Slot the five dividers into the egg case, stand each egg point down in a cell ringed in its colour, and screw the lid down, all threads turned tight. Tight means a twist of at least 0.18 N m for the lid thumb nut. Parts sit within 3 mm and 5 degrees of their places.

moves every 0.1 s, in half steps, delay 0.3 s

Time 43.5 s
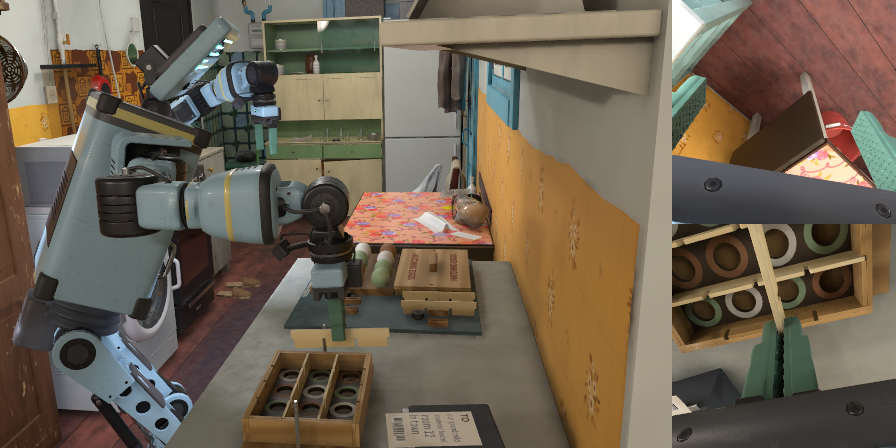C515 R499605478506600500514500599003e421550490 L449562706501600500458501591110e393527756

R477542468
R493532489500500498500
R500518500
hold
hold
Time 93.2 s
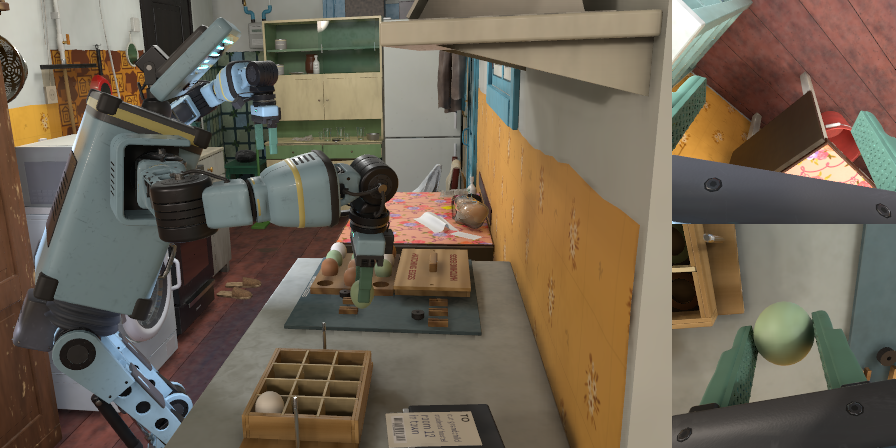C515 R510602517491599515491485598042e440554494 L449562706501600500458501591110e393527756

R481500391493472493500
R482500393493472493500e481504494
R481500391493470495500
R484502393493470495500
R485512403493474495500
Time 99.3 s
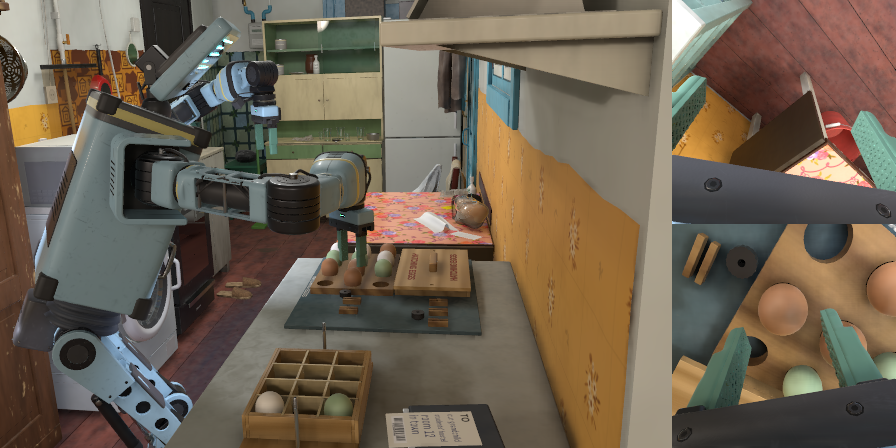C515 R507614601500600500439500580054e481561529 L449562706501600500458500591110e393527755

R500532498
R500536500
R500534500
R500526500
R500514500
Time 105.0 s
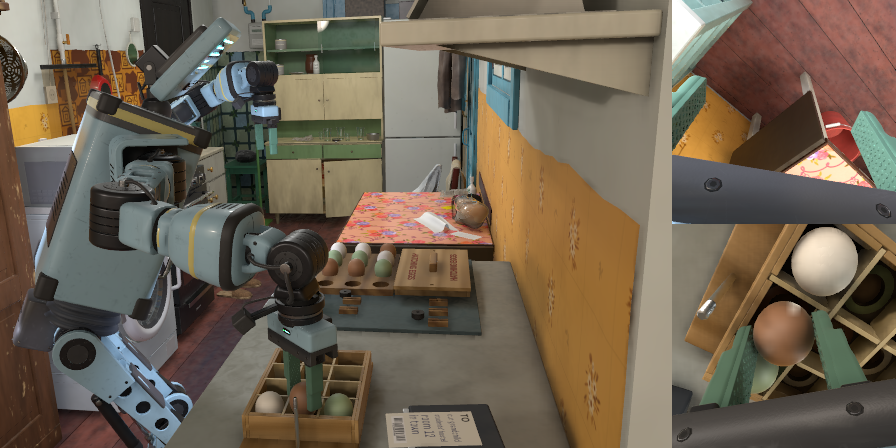C515 R487620459500600501439499579042e418555489 L449562706500600500458500591110e393527756

hold
R500500500
hold
hold
R500486500
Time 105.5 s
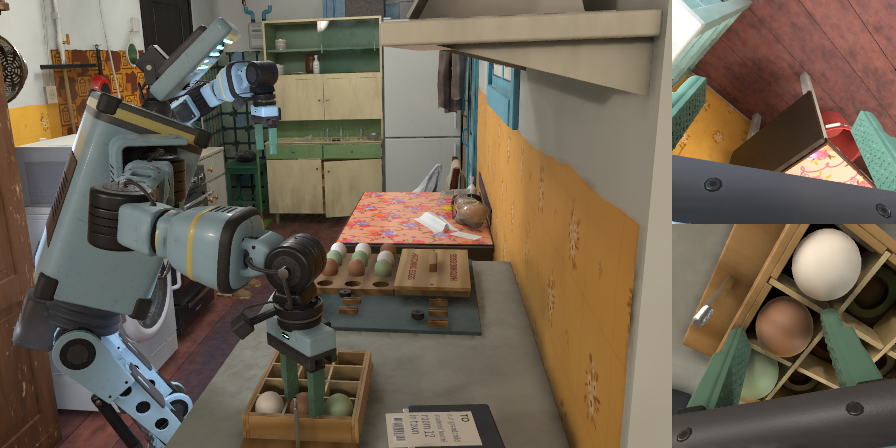C515 R487621459501600501439500579054e417555489 L449562706500600500458500591110e393527756

R500470502
R501450512e494496499
R507436527e496496498
R514448557500504500500
R520472584
R524490600500504502500
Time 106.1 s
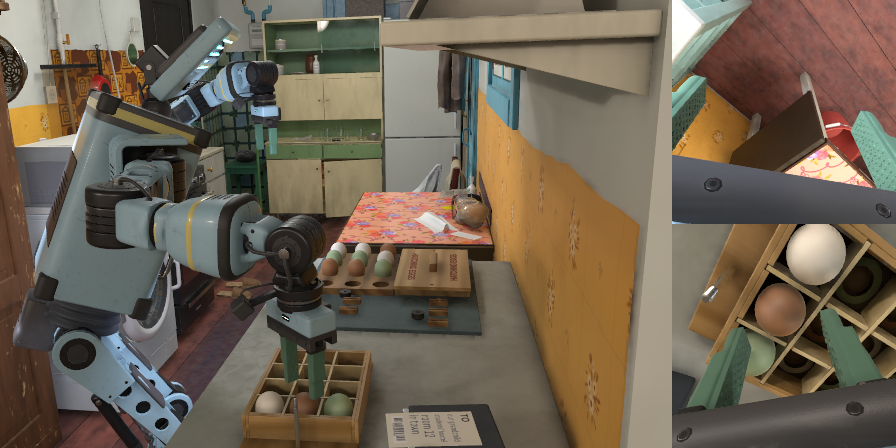C515 R488613461501600501439500579054e416554489 L449562706501600500458500591110e393527755

R526498602500504502500
R526500602500504500500
R524500602e520508502
R524500604502504500500
R526500604502504500500
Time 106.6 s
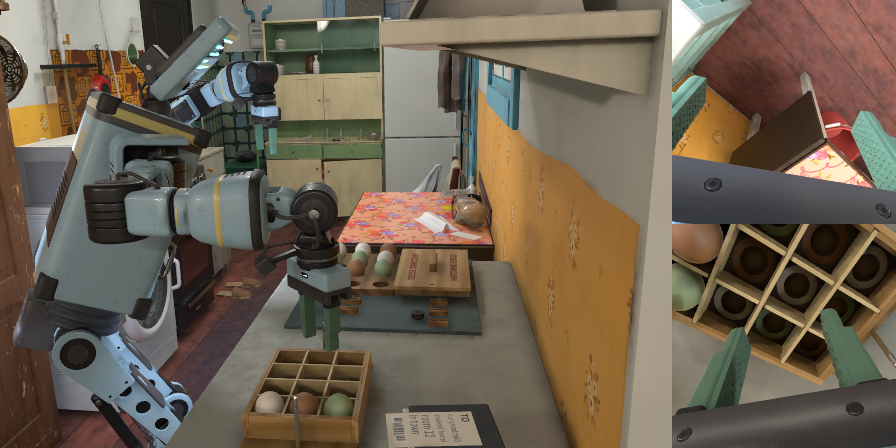C515 R494607485500600500442500582054e417552489 L449562706500600500458500591110e393527756

R526502602500504500500
R524502602500504500500
R524500604502504500500
R524500604502504500500
R524500602500504500500
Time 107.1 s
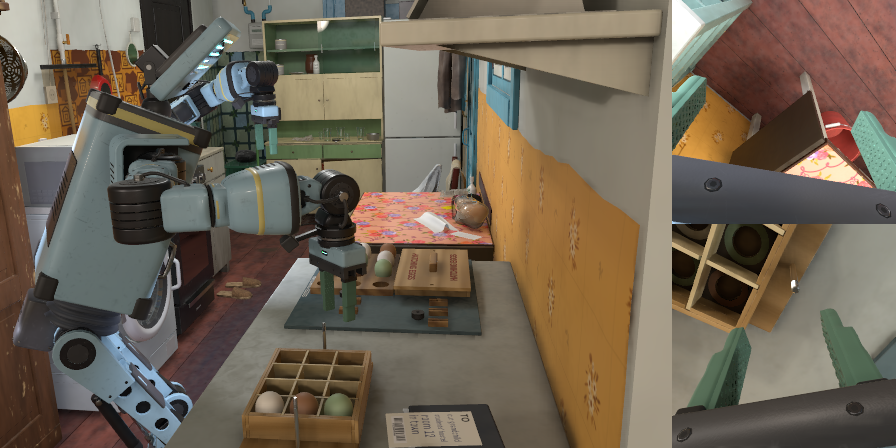C515 R500607513500600500445500584054e426553490 L449562706500600500458500591110e393527755

R524500602500504500500
R524500602
R524500604502504500500
R526500604
R524500602500504500500
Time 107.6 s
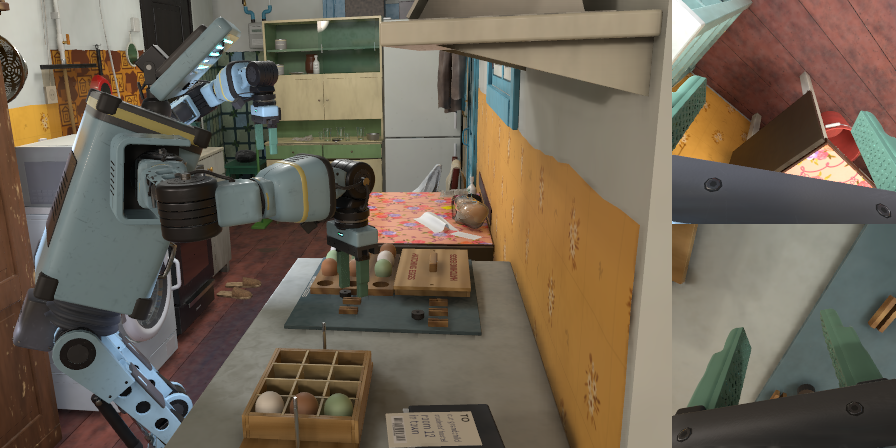C515 R507607541500600500449500586054e443554495 L449562706500600500458500591110e393527755

R524500602500504500500
R524500604500504500500e570500560
R524500604500504500500e569498568
R524498602
R522502602502504500500
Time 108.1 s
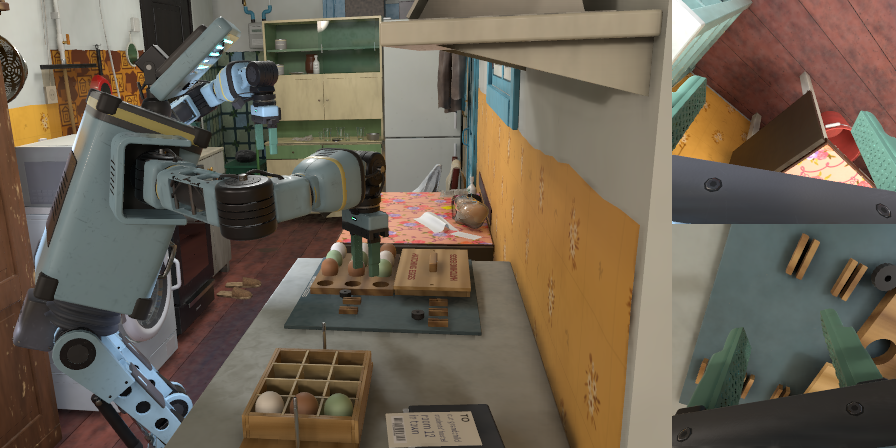C515 R514607569500600500452500588054e463557508 L449562706500600500458500591110e393527755

R524502602
R524500604500504498500
R522502602500504498500
R519514591500504500500
R517528573
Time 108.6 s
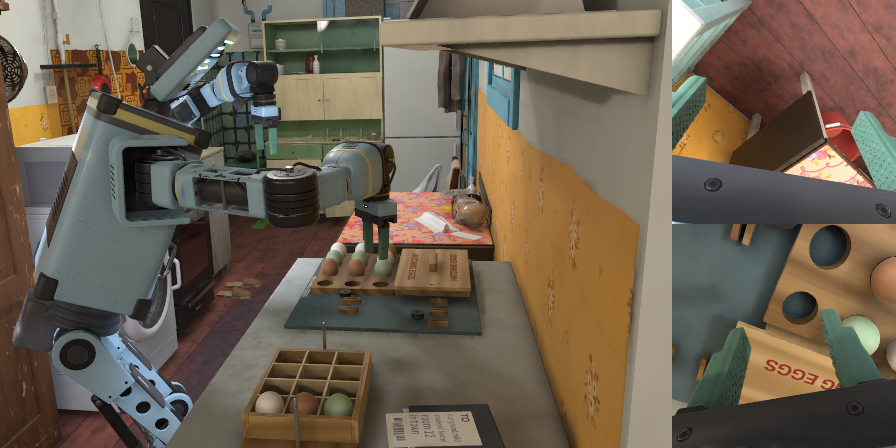C515 R521607596500600500455500589054e481558528 L449562706500600500458500591110e393527755

R510532543e512508539
R504530518e503504514
R500518504
hold
hold
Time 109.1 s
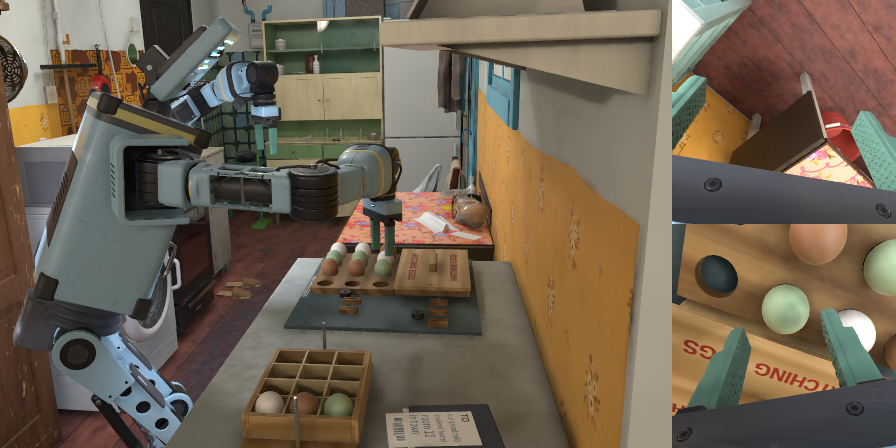C515 R526613615500600500457500590054e490560548 L450562706501600500458500591110e393527755

R502508498
R502520498
R502530498
R500534500
R500532502
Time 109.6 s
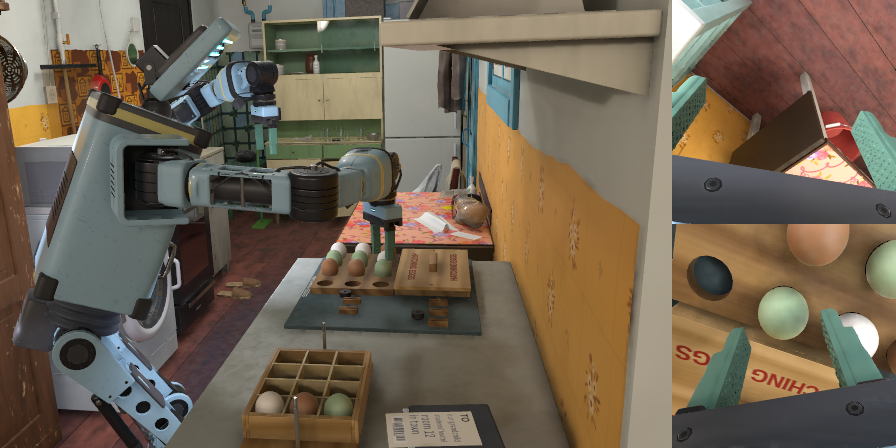C515 R526616615500600500457500590054e490561548 L449562706501600500458500591110e393527756

R500524500
R500514500
hold
hold
R500498500500500500485
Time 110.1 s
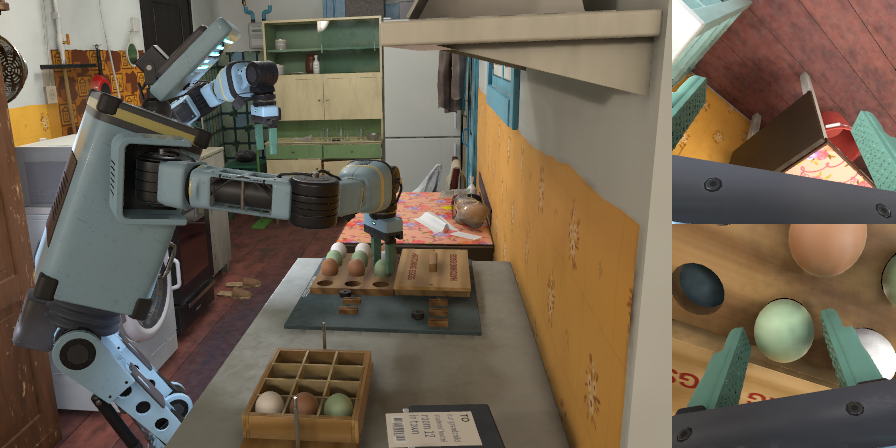C515 R526623615500600500457500590054e489565548 L449562706500600500458501591110e393527756

hold
hold
R500500500
R500498500
R500488500500500500496
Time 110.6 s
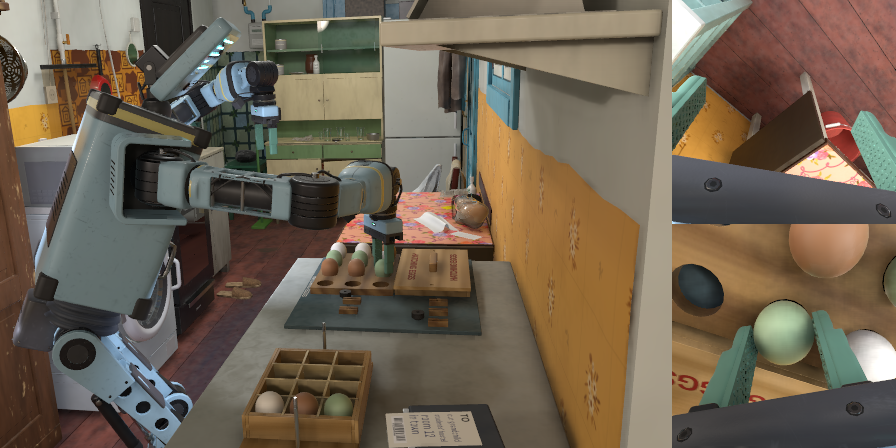C515 R526624615500600500457500590042e489565548 L449562706500600500458500591110e393527756

R500474500
R500464500
R498458500
R498452496
R496452484
R485460453
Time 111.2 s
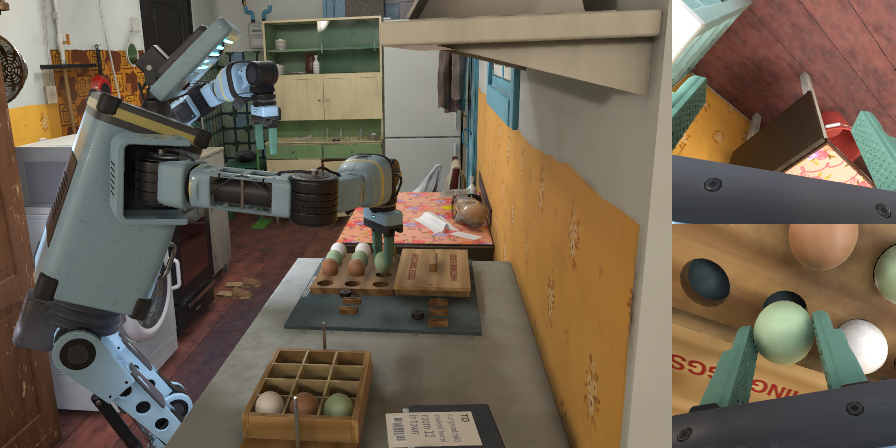C515 R526618615500600500457500590042e490563548 L449562706500600500458500591110e393527756

R474470422500498500500e473482424
R468480403500496500500e461484409
R466488399500494500500
R466494399
R466494399498496502500
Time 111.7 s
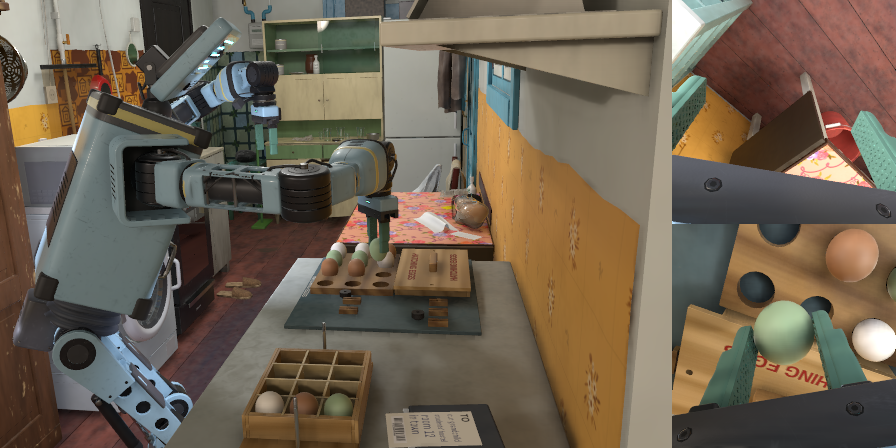C515 R522607603501600500456500590042e486559538 L449562706500600500458501591110e393527756

R466492397498496502500
R466492397500496500500
R466494397500496500500
R466492397500496502500
R466492399500496502500
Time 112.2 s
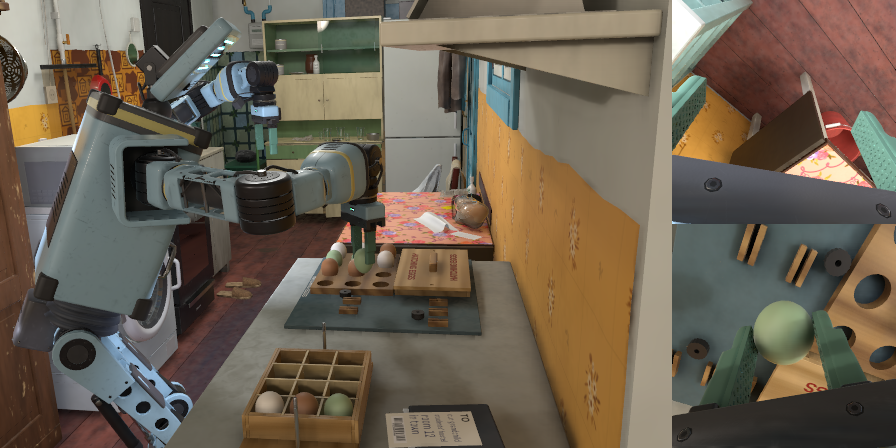C515 R512605576500600500452500588042e471557515 L449562706500600500458501591110e393527756

R466492399498496500500
R466492399498496500500
R466492397500496500500
R466494397500496500500e415500468
R466494399498496500500
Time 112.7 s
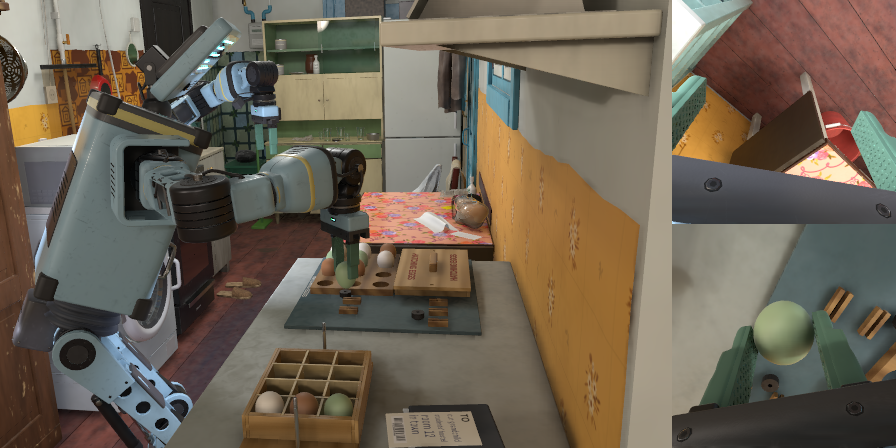C515 R502603548500600500449500586042e448555498 L449562706500600500458501591110e393527756

R466496399498496502500
R466498397500496502500
R466498397500496500500
R466498397498496500500e437500494
R464498399498496500500e445504497
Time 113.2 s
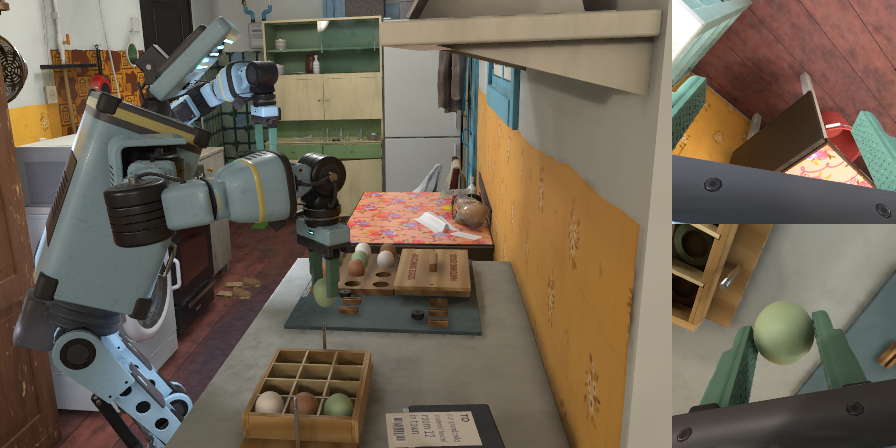C515 R493602520500600500445500584042e425554490 L449562706500600500458501591110e393527756

R464500399500496500500e450502499
R466500397500496500500e456500500
R466502399498496500500e466500501
R469510409498496500500
R475520424500496500500
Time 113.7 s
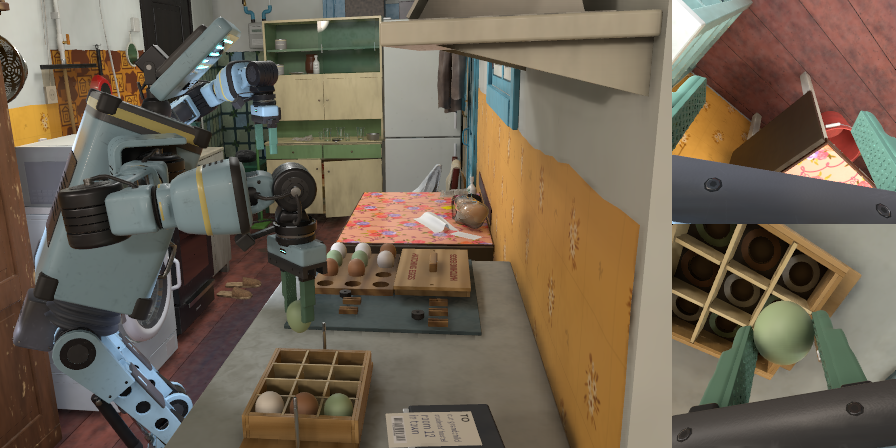C515 R483602493500600501442500581042e408554489 L449562706501600500458501591110e393527756

R483526453
R494528480
R500518496498500500500
hold
hold
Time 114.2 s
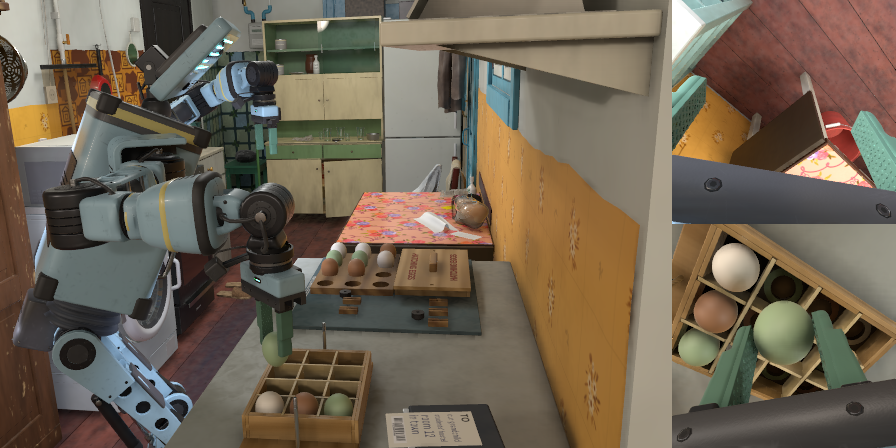C515 R476606473500600501439500580042e401554489 L449562706501600500458501591110e393527756

hold
R498508500
R498518502
R500534502502500500500
R500546500e500516500
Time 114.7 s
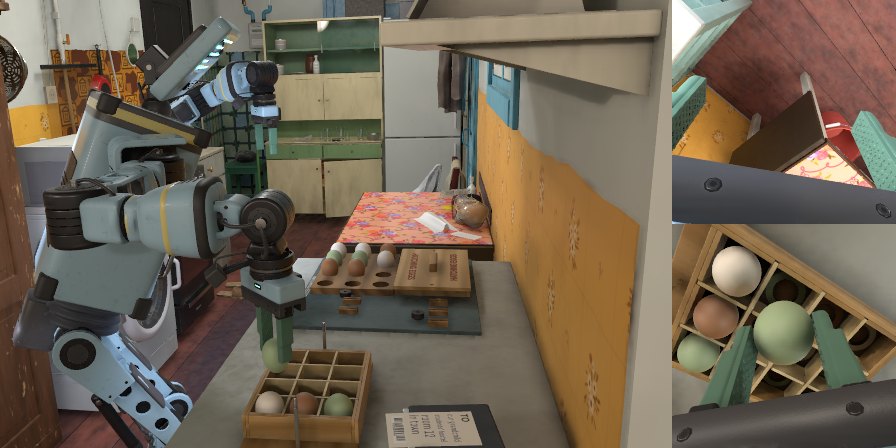C515 R476608473500600500439500580042e401554489 L449562706501600500458500591110e393527756

R500544500
R500534500
R500524500
R500518500
hold
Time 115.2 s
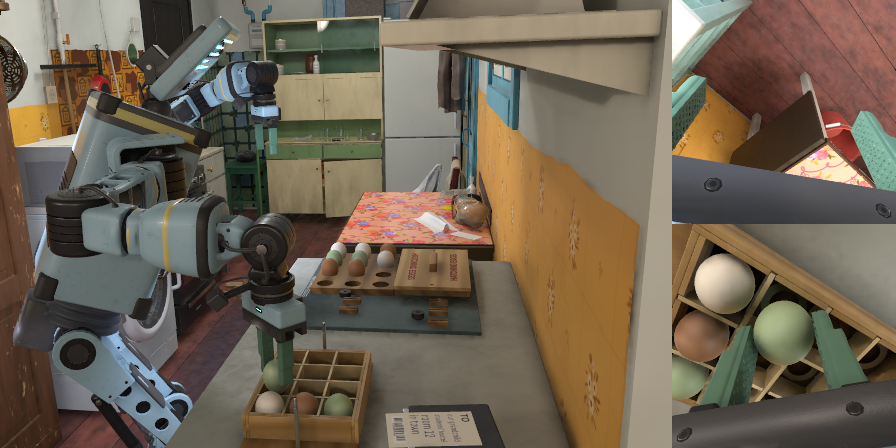C515 R476618474500600501439499580042e401557489 L449562706501600500458500591110e393527756

R500502500500500500512
hold
hold
hold
hold
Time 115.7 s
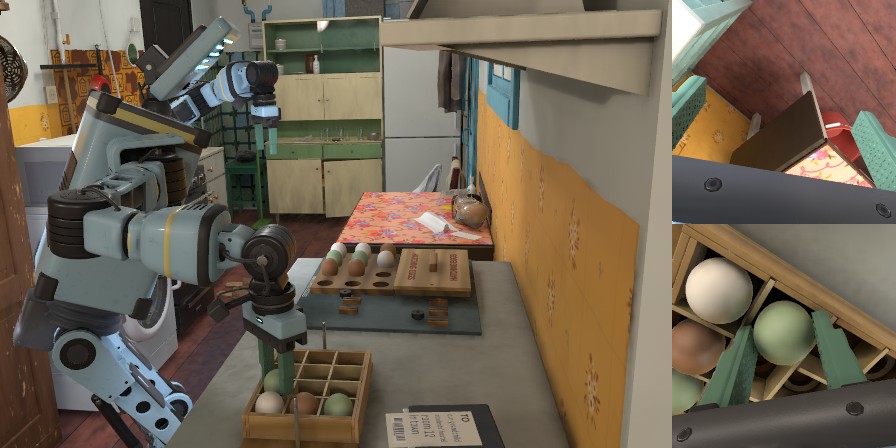C515 R476621473500600501440499580049e402557489 L449562706500600500458500591110e393527756

hold
R500486500
R500470502
R503446514
R511434531e500492500
R520448562500502500500e510496499
R529474588e518498498
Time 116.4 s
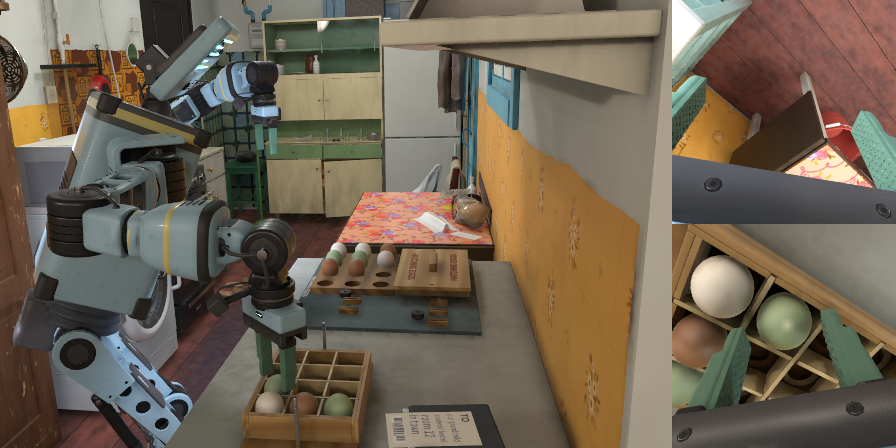C515 R476618474500600501439499580054e401556489 L449562706500600500458500591110e393527756

R534492601500502500500e532498499
R536498603500504500500e538500498
R534500605500504500500e546502500
R534500603e552500501
R534502603502502500500e561502504
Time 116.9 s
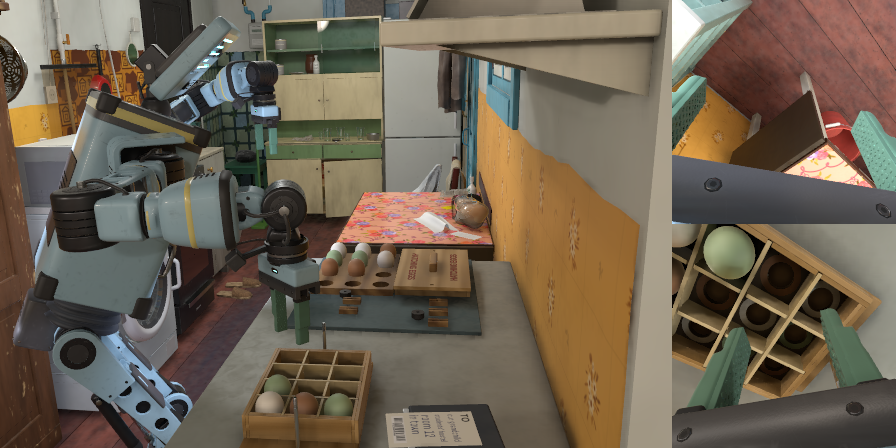C515 R482607491500600500441500580054e405555489 L449562706501600500458500591110e393527756

R534500605502504500500e567498508
R532502605e573502511
R532500605500502500500
R534498603
R534502603500502500500
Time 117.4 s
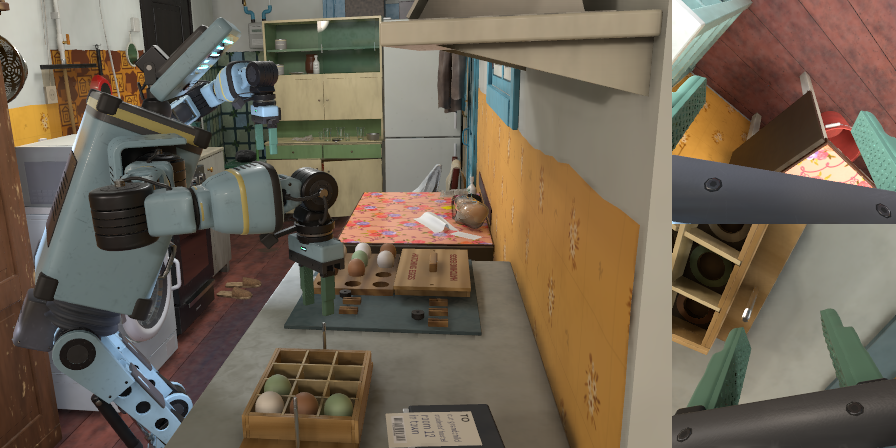C515 R491607520500600500443500582054e421555489 L449562706500600500458500591110e393527756

R534500605502504500500
R532500605
R532500603500502498500
R534500603500504498500
R534500605
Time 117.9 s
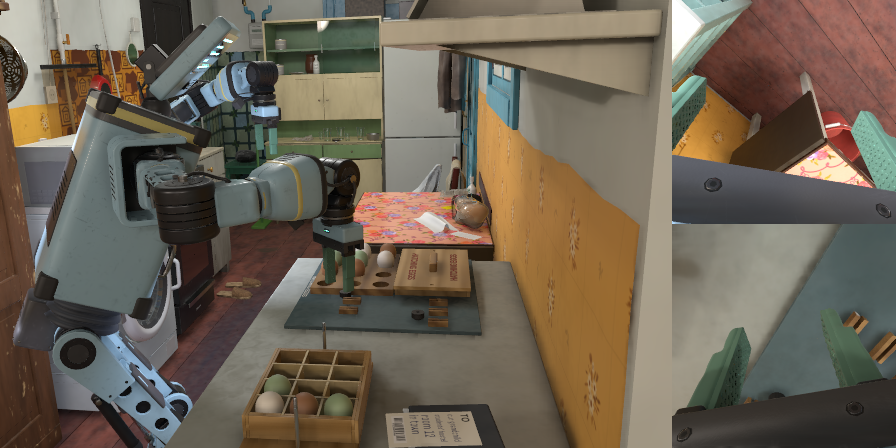C515 R501607548500600500445500584054e444555496 L449562706500600500458500591110e393527756

R532500605502502500500
R532500603502502500500
R532500603500504500500e570498582
R532500603
R532500603500502500500
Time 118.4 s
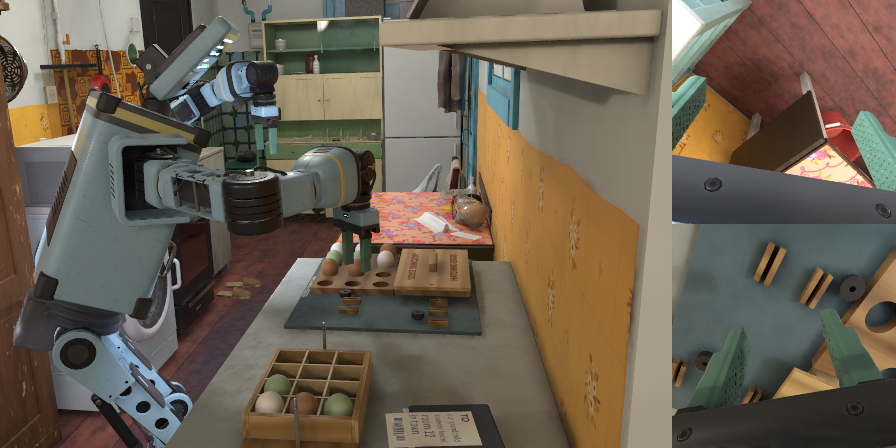C515 R510607576500600500448500585054e468556512 L449562706500600500458500591110e393527756

R530500604502502500500
R530500604502504498500
R532500603
R532502601500502500500e530494602
R529514594500502500500
